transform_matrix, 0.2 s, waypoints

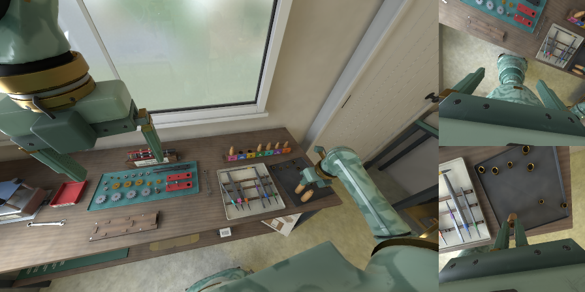R 339 -466 795, 20 -3 -98, -14 -99 1, 12. L 339 86 1156, 1 -1 -100, 0 -100 1, 110. Base. Camera 152 -25 1349, 65 -21 -73, -30 -95 0
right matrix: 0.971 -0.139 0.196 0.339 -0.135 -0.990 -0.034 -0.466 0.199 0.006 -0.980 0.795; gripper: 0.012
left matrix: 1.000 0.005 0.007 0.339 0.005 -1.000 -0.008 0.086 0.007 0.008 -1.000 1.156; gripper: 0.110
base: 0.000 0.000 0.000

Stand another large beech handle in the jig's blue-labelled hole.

right matrix: 0.971 -0.139 0.197 0.352 -0.135 -0.990 -0.035 -0.459 0.200 0.007 -0.980 0.807; gripper: 0.000
